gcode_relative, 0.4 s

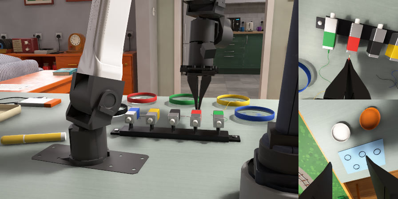R 398 -294 118, 3 0 -100, 1 100 0, 75. L 269 145 47, -18 0 -98, -10 99 2, 2. Camera -338 56 217, 92 31 -24, 31 -95 -2

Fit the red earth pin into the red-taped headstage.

T2 G91 G1 X-2.5 Y-0.4 Z-0.1 A-1.1 B-0.1 C0.1 S0.0
